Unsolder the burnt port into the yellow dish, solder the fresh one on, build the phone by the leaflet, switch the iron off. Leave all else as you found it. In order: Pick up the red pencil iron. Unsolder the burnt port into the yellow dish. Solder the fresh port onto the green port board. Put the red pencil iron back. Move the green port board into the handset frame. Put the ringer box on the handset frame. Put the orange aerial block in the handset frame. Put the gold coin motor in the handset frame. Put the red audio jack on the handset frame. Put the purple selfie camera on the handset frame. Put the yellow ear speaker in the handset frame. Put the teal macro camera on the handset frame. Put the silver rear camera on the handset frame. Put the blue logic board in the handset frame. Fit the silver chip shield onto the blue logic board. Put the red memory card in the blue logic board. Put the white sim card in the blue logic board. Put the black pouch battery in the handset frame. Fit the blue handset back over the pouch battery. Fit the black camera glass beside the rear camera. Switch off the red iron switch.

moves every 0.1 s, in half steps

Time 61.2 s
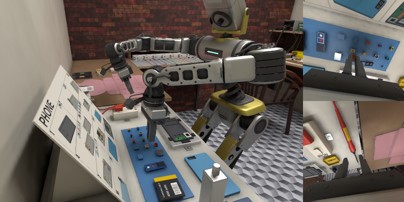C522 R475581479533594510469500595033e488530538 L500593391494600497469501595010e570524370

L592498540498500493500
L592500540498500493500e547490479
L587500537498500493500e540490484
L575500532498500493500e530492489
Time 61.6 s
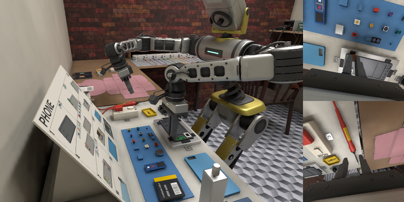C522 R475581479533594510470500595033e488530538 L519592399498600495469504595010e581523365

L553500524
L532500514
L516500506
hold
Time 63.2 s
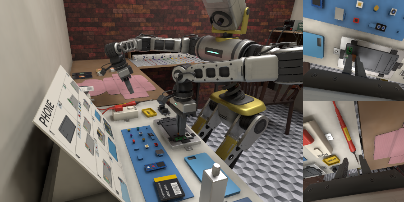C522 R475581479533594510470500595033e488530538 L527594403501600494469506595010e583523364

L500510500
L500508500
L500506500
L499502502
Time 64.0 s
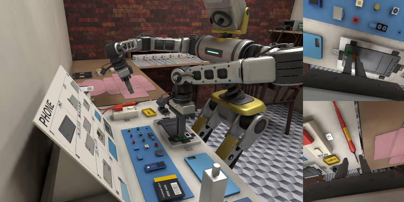C522 R475581479533594510469500595033e488530538 L527596403501600494469506595010e582523365

hold
hold
L499500502500500503505
hold
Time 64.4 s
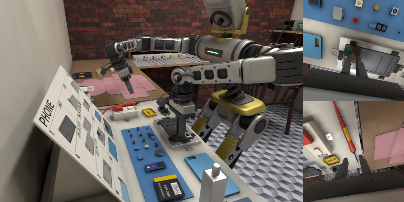C522 R475581479533594510470500595033e488530538 L527596403501600494469506595015e582523365

hold
hold
hold
hold
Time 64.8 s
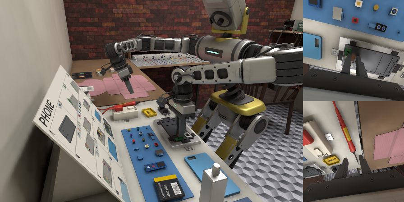C522 R475581479533594510470500595033e488530538 L526596403500600494469506595015e582524364

L500494500
L498488499
L491486498
L479488497502500501503
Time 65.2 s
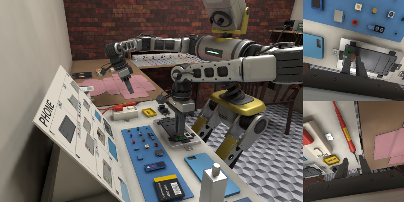C522 R475581479533594510470500595033e488530538 L525593403500600494469506595015e582523365

L456490494
L431494488502500504500
L410496486503500508500e452498522
L402494485503500508500
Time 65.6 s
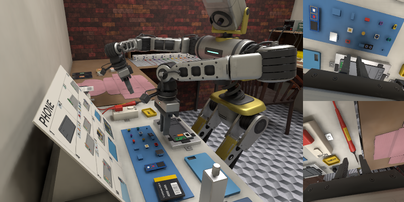C522 R475581479533594510469500595033e488530538 L509592400496600496469503595018e575523368

L408494485501500508500
L419496486502500507500
L440496491502500507500
L463498494
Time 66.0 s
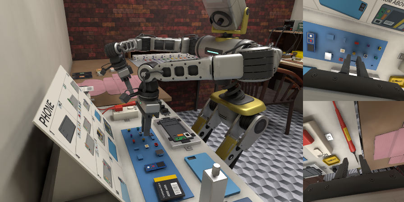C522 R475581479533594510469500595033e488530538 L495591398493600497469500595018e565524373

L484498497
L496500499
hold
hold
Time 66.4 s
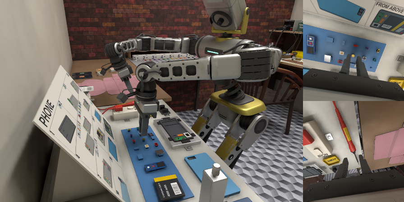C522 R475581479533594510469500595033e488530538 L493591398492600497469500595018e564525374

hold
hold
hold
L500508500499500502500
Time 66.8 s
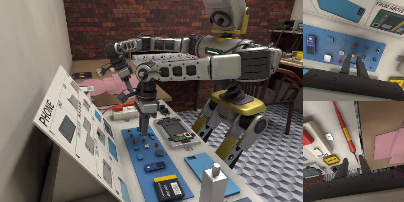C522 R475581479533594510470500595033e488530538 L493591398492600497469500595018e564525374

L500516500
L501520498
L500520500
L500516500
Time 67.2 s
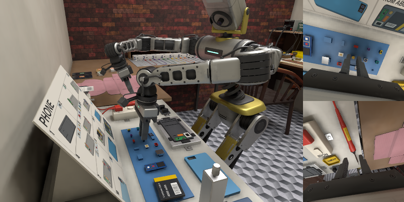C522 R475581479533594510470500595033e488530538 L493595398491600497469500595018e564526374

L500512500
L500510500
L500508500
hold
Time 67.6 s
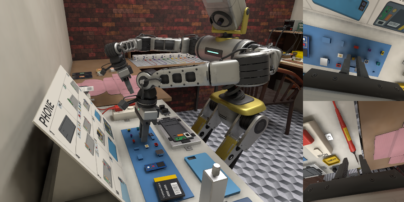C522 R475581479533594510470500595033e488530538 L493597397491600497469501595018e564527374

hold
L500500500500500500497
L500500500500500500496
hold
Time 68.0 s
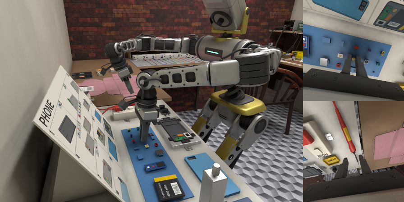C522 R475581479533594510470500595033e488530538 L493597397491600497469501595014e564528374

L500500500500500500497
hold
L500500500500500500497
hold
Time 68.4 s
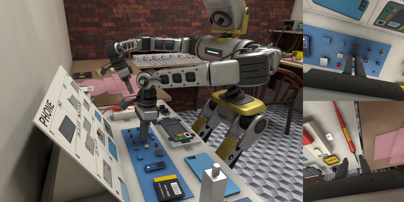C522 R475581479533594510470500595033e488530538 L493597397491600496469501595009e564528374

hold
hold
hold
L500494500500500500496
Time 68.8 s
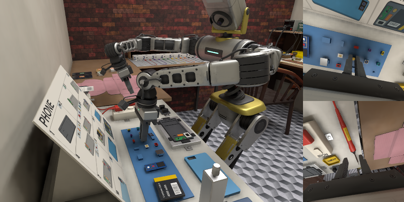C522 R475581479533594510470500595033e488530538 L493597397491600496469501595008e564528374

L500488500e497484503
L503482500e503484500
L510480501498500499509
L533484504500500497500
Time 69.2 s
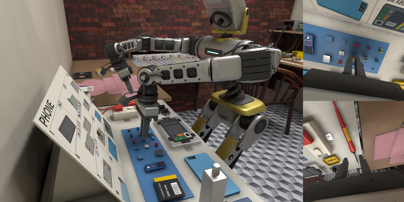C522 R475581479533594510470500595033e488530538 L495593398492600496469501595009e564525374

L557490507500500494500
L577496508499500492500
L589498510501500490500
L584500509499500492500e550490475
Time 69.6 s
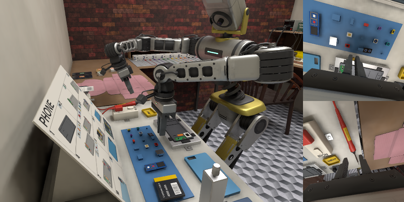C522 R475581479533594510470500595033e488530538 L511592400497600496469503595009e574524368

L573500507499500492500e542488481
L550500506
L531500503
L514500502500500497500
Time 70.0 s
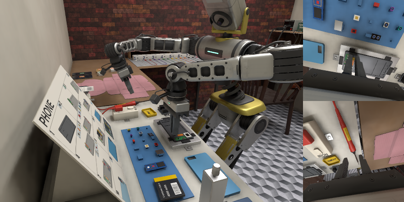C522 R475581479533594510470500595033e488530538 L521592401500600496469504595009e581522365

hold
hold
L500500500
hold
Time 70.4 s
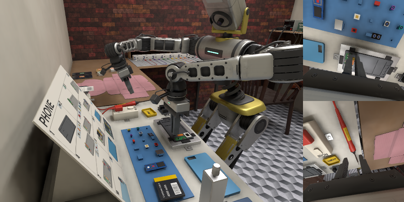C522 R475581479533594510469500595033e488530538 L521592401501600495469505595009e580522365

hold
hold
hold
L500508500
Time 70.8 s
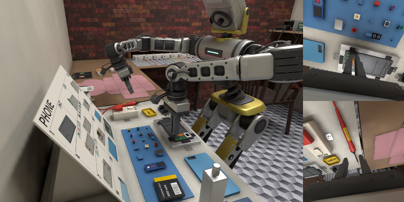C522 R475581479533594510469500595033e488530538 L521592401501600496469504595009e581522365

L500514500
L500514500
L500510500
L500506500
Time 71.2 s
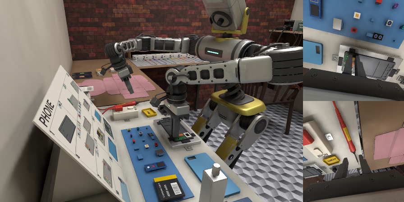C522 R475581479533594510470500595033e488530538 L521595401501600496469504595009e580523365

L500506500
L499504502
hold
L496500502
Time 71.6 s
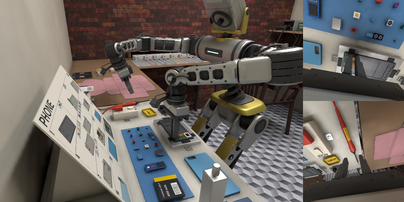C522 R475581479533594510470500595033e488530538 L521596401501600495469505595009e580524365

L493500502
L496502502
L497502500
L497500500500500503509
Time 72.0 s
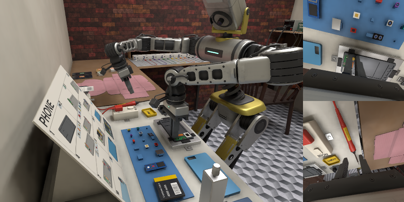C522 R475581479533594510469500595033e488530538 L521596401501600495469505595009e579524366

L497500500502500501510
L497500500502500501505
L500502500500500500500
hold
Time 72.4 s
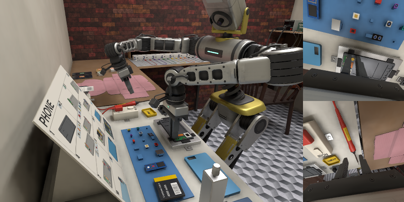C522 R475581479533594510470500595033e488530538 L520596401501600496469504595014e579524366

hold
hold
L500494500
L500488500
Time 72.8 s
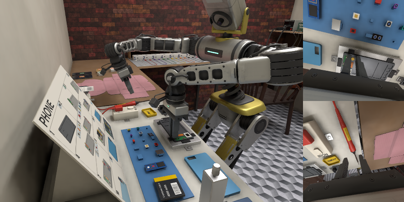C522 R475581479533594510470500595033e488530538 L521595401501600496469504595014e579524366

L491486498
L479488497502500501506
L451490493500500503500
L424492488500500506500
